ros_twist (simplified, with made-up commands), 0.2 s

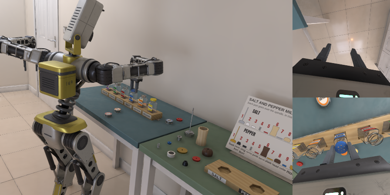R 472 -139 123, 1 0 -100, 34 94 1, 39. L 213 594 163, 0 0 -100, -74 67 0, 63. Base. Camera -984 -1035 644, 83 45 -32, 50 -86 10

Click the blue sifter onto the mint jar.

right_twist: {linear: {x: -0.001, y: -0.001, z: -0.004}, angular: {x: 0.00, y: 0.00, z: 0.00}}
right_gripper: {position: 0.029}
left_twist: {linear: {x: 0.000, y: 0.000, z: 0.000}, angular: {x: 0.00, y: 0.00, z: 0.00}}
left_gripper: {position: 0.063}
cmd_vel: {linear: {x: 0.000, y: 0.000}, angular: {z: 0.00}}
